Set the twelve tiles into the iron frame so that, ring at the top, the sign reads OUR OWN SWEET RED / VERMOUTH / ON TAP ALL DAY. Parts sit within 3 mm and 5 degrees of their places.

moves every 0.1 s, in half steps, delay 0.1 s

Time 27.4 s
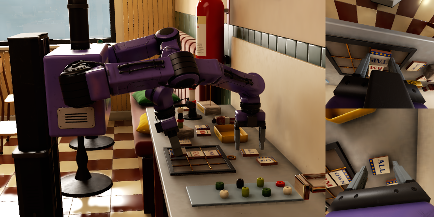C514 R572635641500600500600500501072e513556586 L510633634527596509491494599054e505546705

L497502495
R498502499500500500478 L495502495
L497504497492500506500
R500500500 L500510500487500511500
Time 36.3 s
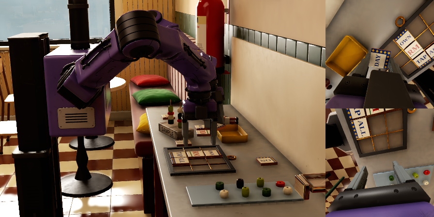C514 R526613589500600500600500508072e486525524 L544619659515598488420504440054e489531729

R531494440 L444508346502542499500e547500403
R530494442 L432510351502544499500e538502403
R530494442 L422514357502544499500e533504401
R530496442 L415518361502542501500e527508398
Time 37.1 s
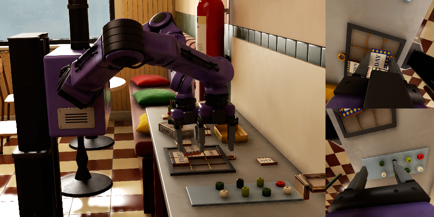C514 R537611569500600500600500508072e478529515 L518625610508599487401507485054e501532693

R517500467 L471532468
R515500475 L489528487
R512500478 L499520498
R511498482 L500512500
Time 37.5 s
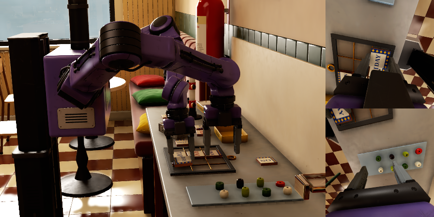C514 R540611563500600500600500508072e477530514 L513630604508599487401506492054e502535684

hold
hold
R500500500 L499500502
R500500500
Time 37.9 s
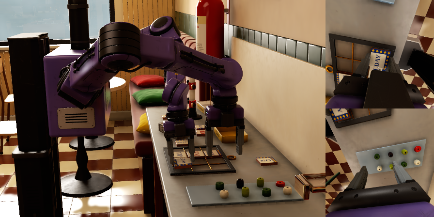C514 R541611561500600500600500508072e476530513 L513631604508599486401507491054e502535684

hold
L500502500
L501510502
L501518504
hold
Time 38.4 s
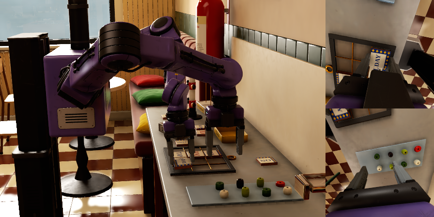C514 R541611561500600500600500508072e476530513 L513632604508599486401506491054e502535684

L500508500
L497500495
L495502495497500503500
L497506497490500508500
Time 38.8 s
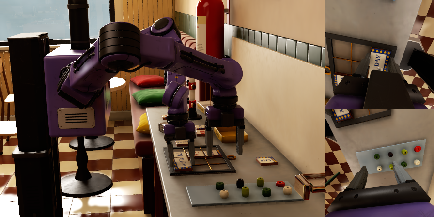C514 R541611561500600500600500508072e476530513 L513634604508599486401506491054e503536683

L501510502484500512500e514532539
L501510502e512530532
hold
hold
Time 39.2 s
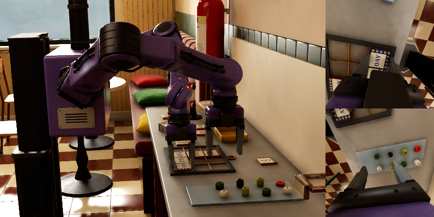C514 R541611561500600500600500508072e476530513 L513635604502598479400500491054e504540688

hold
hold
L500502500500500500510
L500502500500500500508
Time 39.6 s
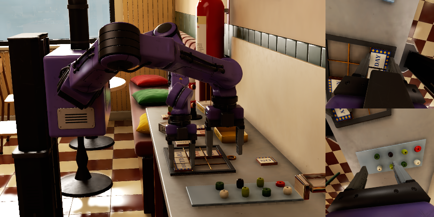C514 R541611561500600500600500508072e476531513 L513635604502598479400500491054e505541688

hold
hold
L500496500
L500486500
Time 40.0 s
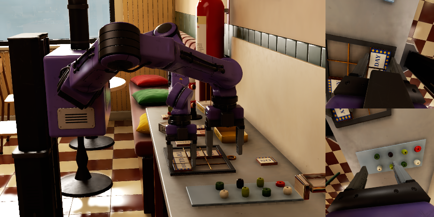C514 R541611561500600500600500508072e476531513 L513635604501598479400499491062e505541688

L502472507500500500510
L509458527
L517454559504502499500
L528458597508502500500e485474581
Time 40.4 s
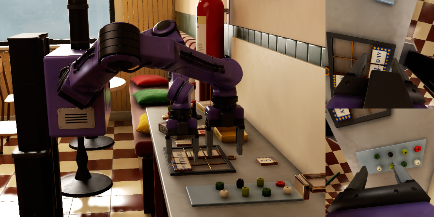C514 R541611561500600500600500508072e476531513 L514630606501598480400500491072e504539690

L537464626512504501500e480480598
L544472646516504502500e473486607
L546480653516504502500e468490603
L545486655518504503500e463494598
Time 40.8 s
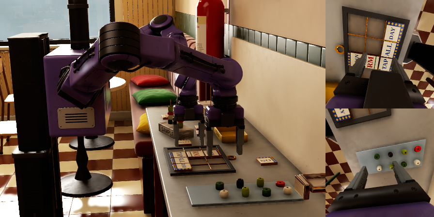C514 R541611561500600500600500508072e476530513 L521624628501599486400500493072e501534707

L545488657518504501500e459498592
L545492657518504501500e456502586
L545494657518504501500e456506579
L547496657518504503500e456508571
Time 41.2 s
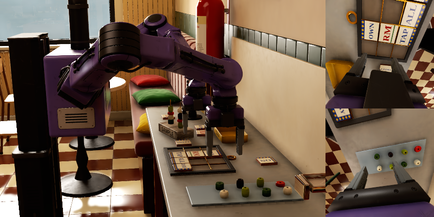C514 R541611561500600500600500508072e476531513 L529622655500600496400500496072e494534724

L547498657518504501500e458512565
L547498657518504501500e457514559
L546500659518504501500
L546502659518504501500
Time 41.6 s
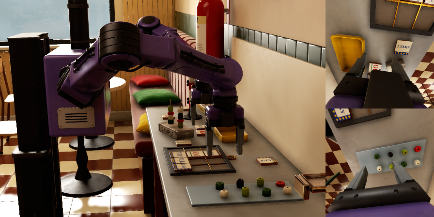C514 R541611561500600500600500508072e476530513 L538621683500600506400500498072e486536736

L547504657518504501500
L547506657518504501500e475522533
L549508658516504500500e480528530
L546510659516502500500e485530525
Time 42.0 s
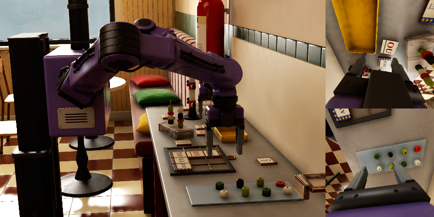C514 R541611561500600500600500508072e476530513 L547622710500599516400500501072e481539743

L546512659519504499500e491526516
L546516659519504499500e499528510
L546520653519504499500
L543524642517504498500
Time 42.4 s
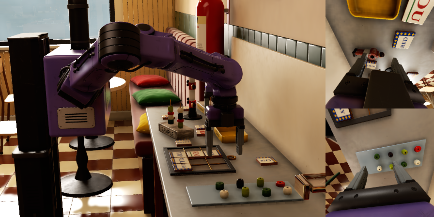C514 R541611561500600500600500508072e476530513 L555624738500597525400500503072e479544747

L536528621517504498500
L526532590
L516528556509502498500
L509518527
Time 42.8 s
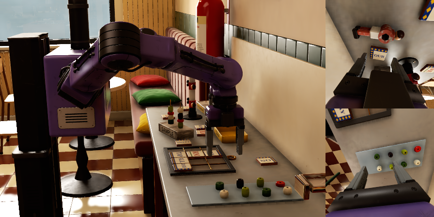C514 R541611561500600500600500508072e476530513 L561629757501595532400500505072e482549746

L503508511
hold
hold
hold
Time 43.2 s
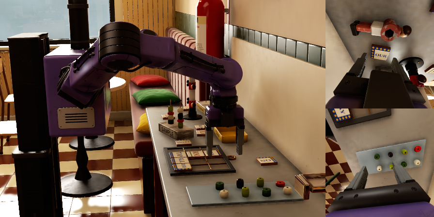C514 R541611561500600500600500508072e476530513 L562631759502594534400500505072e482550746

L501514498
L503528497
L501530496
L503522497
L500510500
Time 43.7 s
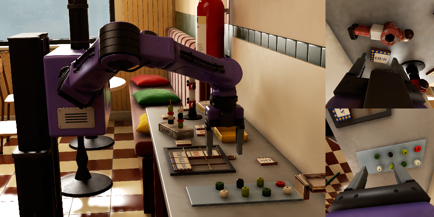C514 R541611561500600500600500508072e476530513 L562635759502594534400500505072e484552745

hold
hold
L500500500500500500479
Le497506503
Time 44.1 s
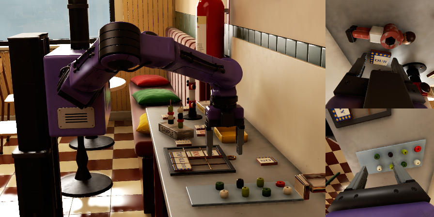C514 R541611561500600500600500508072e476530513 L562636759502594534400500505072e484552745

hold
L500500500500500500495
hold
hold
